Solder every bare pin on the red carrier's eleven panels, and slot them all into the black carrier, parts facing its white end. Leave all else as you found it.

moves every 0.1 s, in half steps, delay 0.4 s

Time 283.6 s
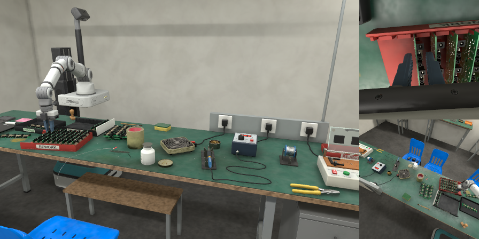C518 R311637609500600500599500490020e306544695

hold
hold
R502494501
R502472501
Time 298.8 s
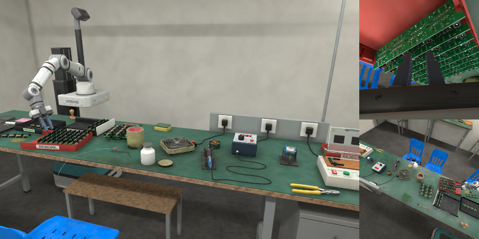C518 R318629597545586475563489577020e296541696

R499498512516532509500
R501498513516532509500
R501498513514532510500
R500498515514530510500
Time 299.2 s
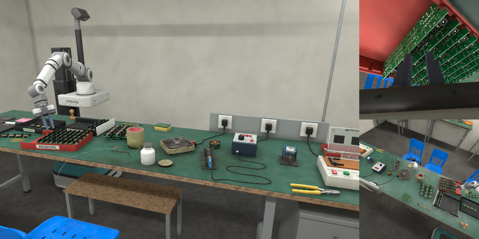C518 R318629599532592477580487558020e300537698

R500498515516530511500
R500498515516532511500
R500498515516532511500
R500496515516532509500
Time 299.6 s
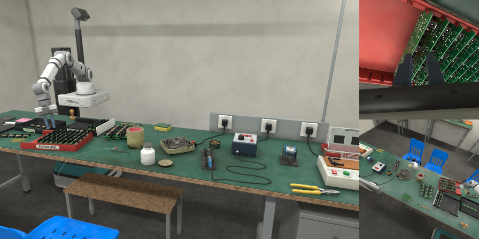C518 R317629602520596481592488536020e303535698

R502498515516530509500
R502498515514528508500
R501498513512526508500
R500498506507516506500
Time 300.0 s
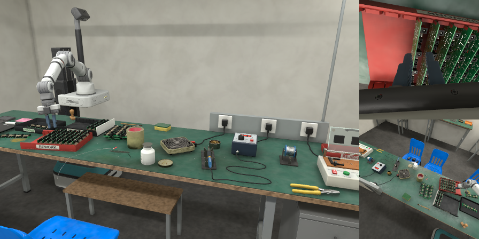C518 R317628605509599489599493513020e307536698

hold
hold
hold
hold
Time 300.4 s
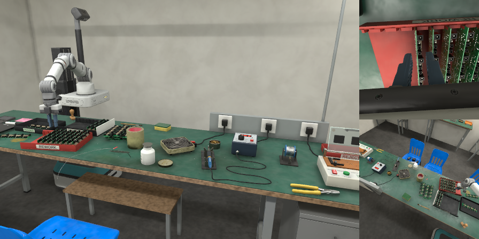C518 R318628608501600498600499491020e309539697

hold
hold
hold
hold
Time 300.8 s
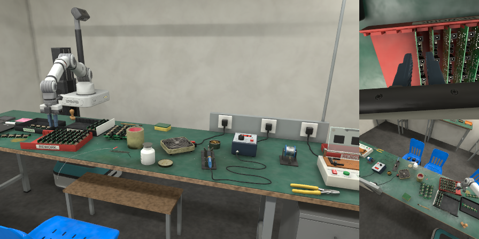C518 R318628608500600499599500489020e310540697

hold
hold
hold
hold
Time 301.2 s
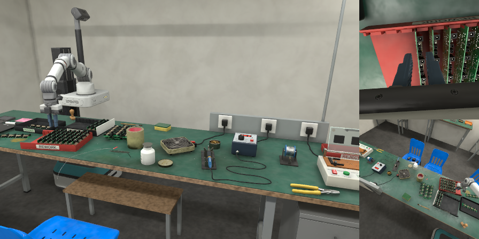C518 R318628608500600499599500489020e310540697

hold
hold
hold
hold
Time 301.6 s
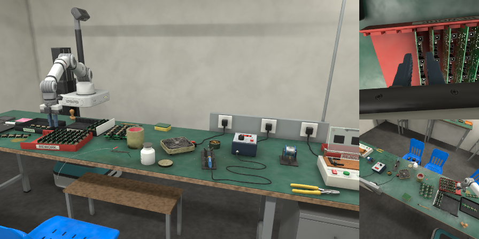C518 R318628608500600499599500489020e310540697

hold
hold
R500520500502500499500
R500538500
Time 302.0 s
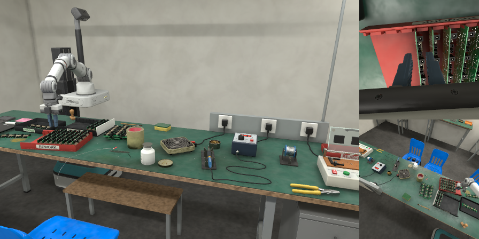C518 R318628608500600499599500489020e310540697

R498546499
R500536500
R500522500
hold
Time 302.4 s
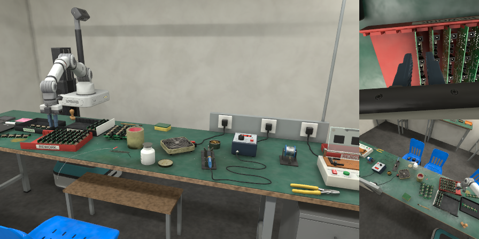C518 R318629608500600500599500489020e309541696

hold
R499498502500500500480
hold
hold
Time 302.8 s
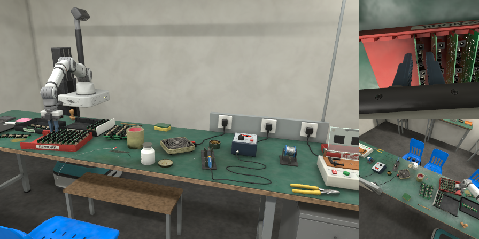C518 R318637608500600500599500489020e309545695

hold
hold
hold
R502496501
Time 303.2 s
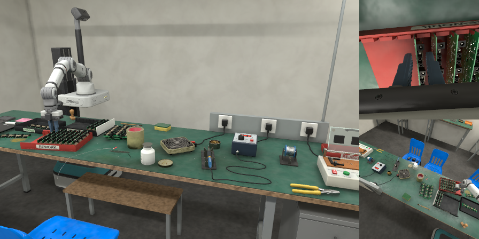C518 R317637608500600500599500489020e309545695

R502474499
R502450499
R502432501
R498426506
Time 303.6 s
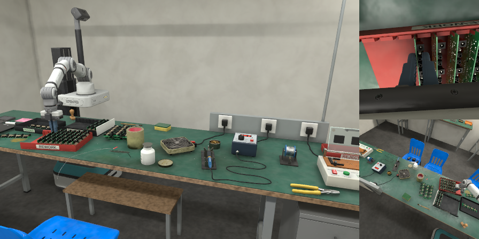C518 R317637608500600500599500489008e309545695

R494420515500502500500
R491416526500504500500
R484416543500506500500
R478426558500510500500
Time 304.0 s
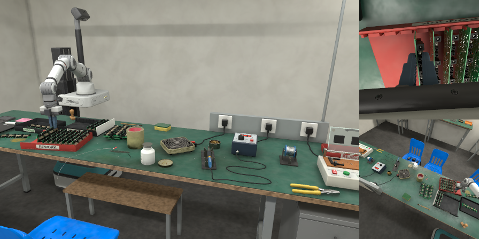C518 R318628608500600500599500489008e309541696

R473448576502512501500
R469472589502512501500
R468484595500514500500
R467488597500514500500
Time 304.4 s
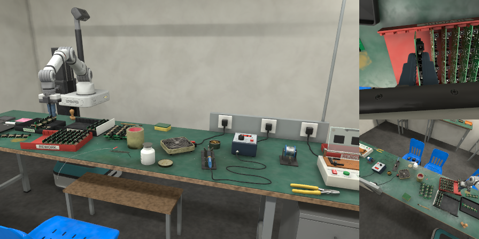C518 R316611614500600500599500486008e308526703

R467490597502514501500
R466490592502514501500
R472490577502512501500
R480492559500510500500
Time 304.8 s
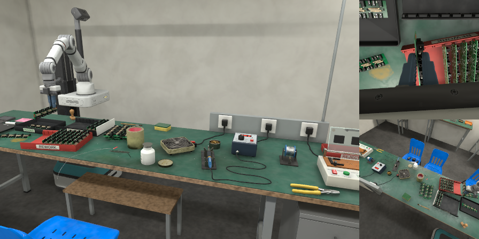C518 R309604632500600500597500477008e305507717

R490498530
hold
R500500500
hold
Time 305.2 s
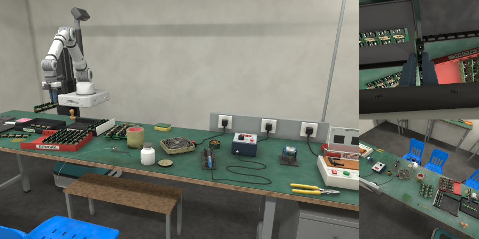C518 R302601651500600500595500468008e302495730

hold
hold
hold
hold
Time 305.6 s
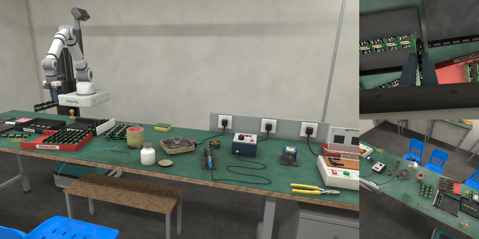C518 R301601655500600500594500465008e301493733

hold
hold
hold
hold
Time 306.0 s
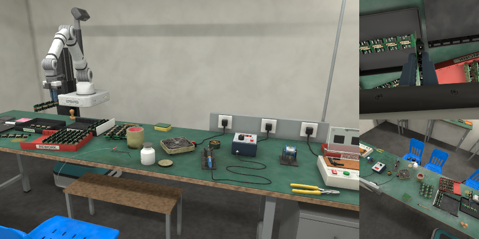C518 R301601655500600500594500465008e301493733

B501500500
B503500500
B505500500
B507500500
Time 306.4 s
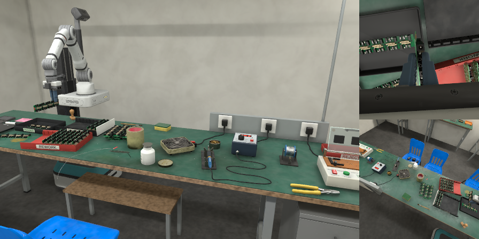C518 R301601655500600500594500465008e301493733

B510500500
B513500500
B515500501
B517500501
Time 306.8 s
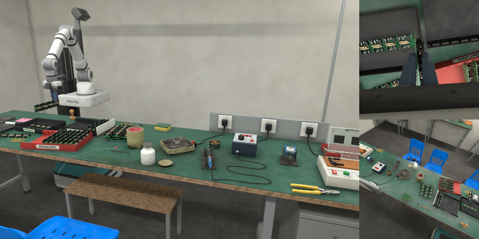C518 R302601655500600500594500465008e302493733

B519500501
B522500501
B525500502
B527500502
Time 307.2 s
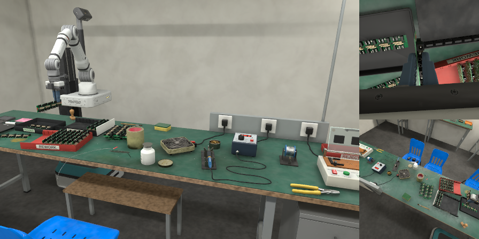C518 R307601653500600500594500465008e307493731

B528500502
B530500502
B533500503
B535500503
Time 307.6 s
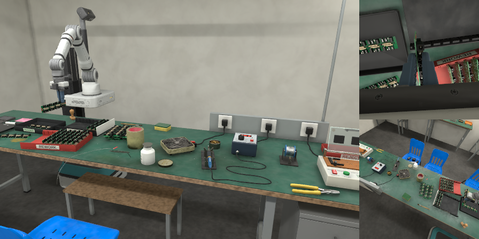C518 R315601650500600500594500465008e316493728

B537500503
B539501504
B541501504
B542501503
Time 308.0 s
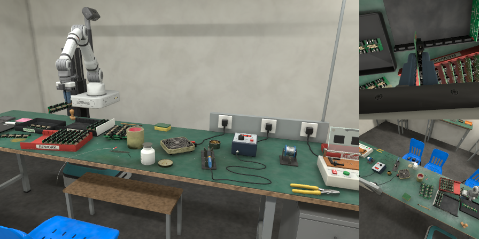C518 R328601646500600500594500465008e328493724

B544501503
B546501503
B548501502
B549500501
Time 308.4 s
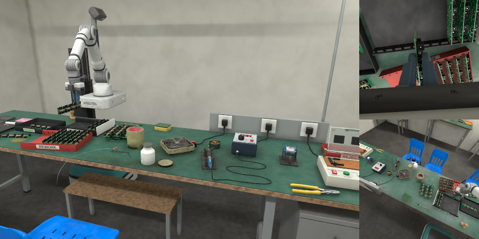C518 R344601641500600500594500466008e344493719

B550500501
B552500501
B553500502
B554500502
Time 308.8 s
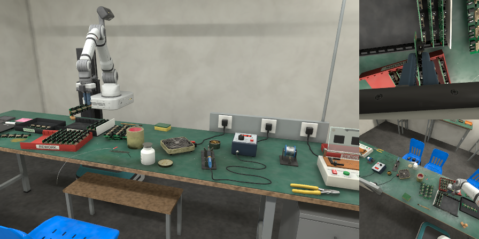C518 R364601635500600500594500466008e363493713

B555500502
B556501502
B557501503
B558501502
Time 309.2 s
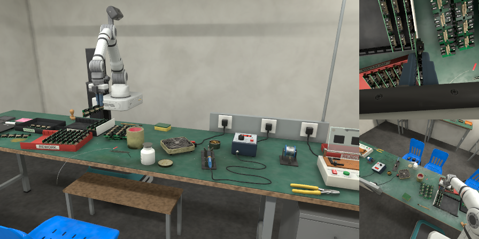C518 R385601628500600500594500466008e384493706

B559500501
B559500501
B560500501
B561500501
